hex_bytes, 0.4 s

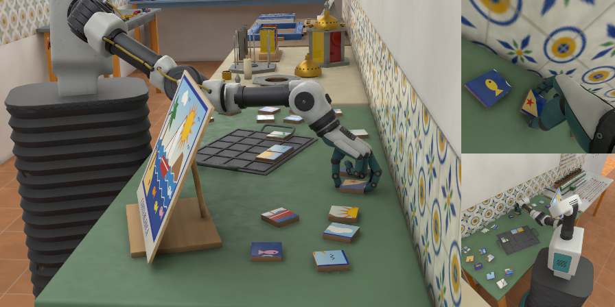R 259 526 1374, 0 100 0, 94 0 -35, 54, tips 15 12 124, 24 80 126, 6 80 125, -10 40 66, -21 39 59. Base. Camera 1341, -1 31 95, 100 4 0

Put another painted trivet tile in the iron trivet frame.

7FB8067D08008008009DB80B8857F57F57D67FE8017D67F48018017CE80680B7CF800800800
